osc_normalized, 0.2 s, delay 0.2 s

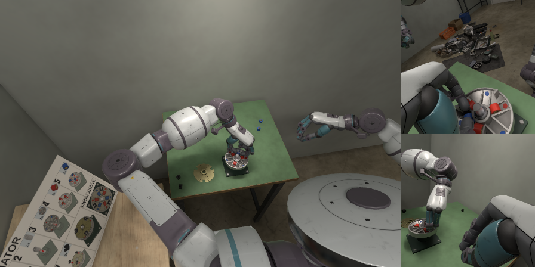R 564 -222 185, -8 50 -86, 75 60 28, 0, tips 20 51 153, 30 65 155, 5 64 154. L 586 34 72, -12 6 -99, 41 91 1, 5, tips 24 -40 134, 27 -74 136, 9 -54 84. Base. Camera 45 285 1029, 58 -8 -81, -13 -99 0

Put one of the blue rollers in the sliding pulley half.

[0.000, 0.000, 0.000, 0.000, 0.000, 0.000, 1.00, 0.000, 0.000, 0.000, 0.000, 0.000, 0.000, 0.000, 0.000, 0.000, 0.000, 0.000, 0.021, 0.000, 0.000, 0.000, 0.93, 0.000, 0.000, 0.000, 0.000, 0.000, 0.000, 0.000, 0.000, 0.019, 0.000, 0.000, 0.000]
